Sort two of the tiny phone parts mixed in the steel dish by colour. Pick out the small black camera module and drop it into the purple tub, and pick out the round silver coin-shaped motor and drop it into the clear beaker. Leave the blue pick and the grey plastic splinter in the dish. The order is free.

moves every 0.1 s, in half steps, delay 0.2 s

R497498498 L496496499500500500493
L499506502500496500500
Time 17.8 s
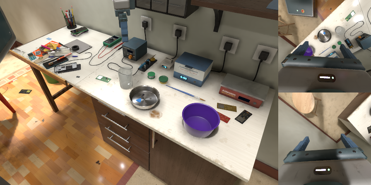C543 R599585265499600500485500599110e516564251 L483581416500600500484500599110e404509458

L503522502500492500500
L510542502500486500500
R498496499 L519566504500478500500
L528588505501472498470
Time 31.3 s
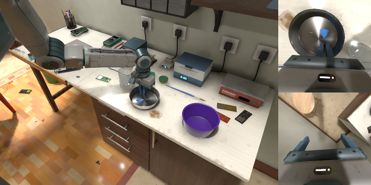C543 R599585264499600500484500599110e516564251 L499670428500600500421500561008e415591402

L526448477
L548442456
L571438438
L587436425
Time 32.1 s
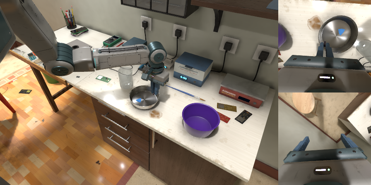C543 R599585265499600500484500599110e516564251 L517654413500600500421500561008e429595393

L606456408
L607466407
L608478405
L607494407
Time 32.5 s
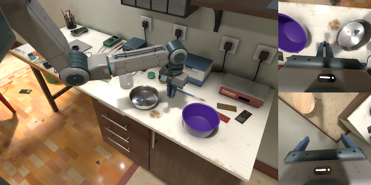C543 R599585265499600500484500599110e516564251 L534647400500600500420500561008e445595381

L605512410500500500500
L590534421
L573556434
L549580454
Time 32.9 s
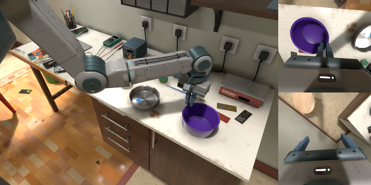C543 R599585264499600500484500599110e516564251 L551649386499600500420500561008e462591369

L532594469
L515588486
L506572492
L500546497
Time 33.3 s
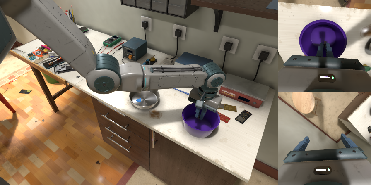C543 R599585264499600500484500599110e516564251 L558662380499600500420499561008e471587365

hold
hold
hold
hold
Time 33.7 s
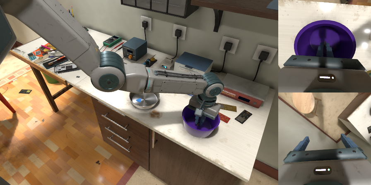C543 R599585264499600500484500599110e516564251 L558668379500600500420500561008e473586365

hold
hold
hold
L498498503
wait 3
L498496499
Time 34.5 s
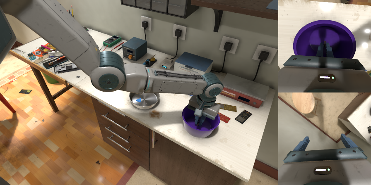C543 R599585264499600500484500599110e516564251 L558669380500600500420500560008e473586366

hold
hold
L498496499500500500512
hold
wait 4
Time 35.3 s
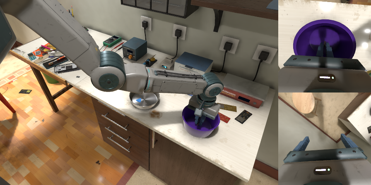C543 R599585264499600500484500599110e516564251 L558668380500600500420500560018e473586366

hold
L497498500
hold
hold
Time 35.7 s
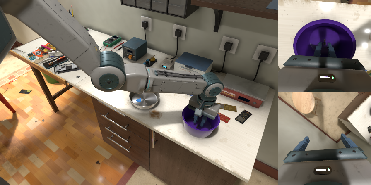C543 R599585264499600500484500599110e516564251 L558668380500600500420500560020e473586366

L497478500
L497454500
L497418500
L496392499500500500540
L489370495500500500540
L481362489500500500540
